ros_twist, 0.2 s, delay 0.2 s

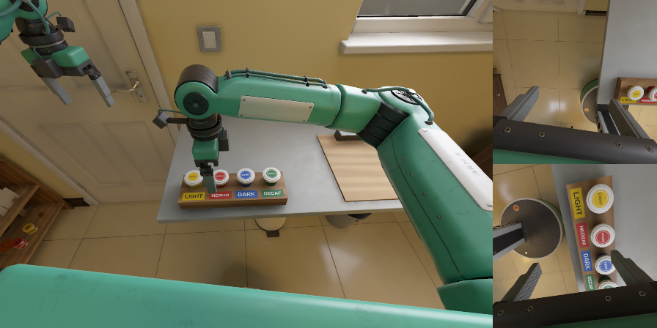R 429 121 202, -3 0 -100, 99 14 -3, 110. L 544 465 310, 0 0 -100, 0 -100 0, 110. Base. Camera 133 10 582, 65 6 -76, 9 -100 0

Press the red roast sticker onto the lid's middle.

finished: true
